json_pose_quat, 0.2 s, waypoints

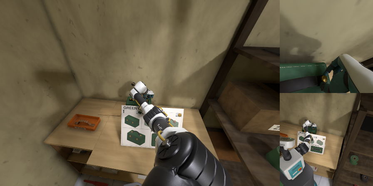R 413 -710 945, -1 -1 -100, -15 -99 1, 10, tips 13 29 124, 16 62 125, 7 45 63, -10 43 56, -22 42 51. Base. Head -54 37. Camera 44 -77 1568, 46 -65 -60, -81 -58 0
{"arm": {"position": [0.413, -0.710, 0.945], "rotation": [0.003, 0.997, -0.074, -0.003], "gripper": 0.010, "thumb": [0.013, 0.029, 0.124], "index": [0.016, 0.062, 0.125], "middle": [0.007, 0.045, 0.063], "ring": [-0.010, 0.043, 0.056], "little": [-0.022, 0.042, 0.051]}, "base": [0.000, 0.000, 0.000], "head": [-0.951, 0.641]}

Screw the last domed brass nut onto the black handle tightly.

{"arm": {"position": [0.412, -0.710, 0.945], "rotation": [0.003, 0.995, 0.101, -0.002], "gripper": 0.016, "thumb": [0.013, 0.025, 0.124], "index": [0.016, 0.066, 0.126], "middle": [0.007, 0.045, 0.064], "little": [-0.021, 0.041, 0.051]}}
